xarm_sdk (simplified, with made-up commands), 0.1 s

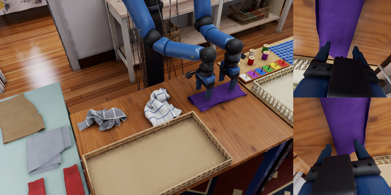R 499 8 44, 1 0 -100, 100 0 1, 74. L 499 152 44, 1 0 -100, -100 0 -1, 74. Base. Camera 1200 -554 872, -67 24 -70, 40 91 -7
right.set_servo_cartesian([498.5, 7.7, 43.8, 179.5, 0.3, 90.1])
right.set_gripper_position(670)
left.set_servo_cartesian([499.0, 151.9, 44.0, -179.7, 0.2, -90.2])
left.set_gripper_position(671)
base.move(0.0, 0.0, 0.0)

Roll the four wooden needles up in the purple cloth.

right.set_servo_cartesian([498.8, 7.7, 32.9, 179.6, 0.2, 90.1])
left.set_servo_cartesian([498.5, 152.2, 33.1, -179.8, 0.2, -90.3])
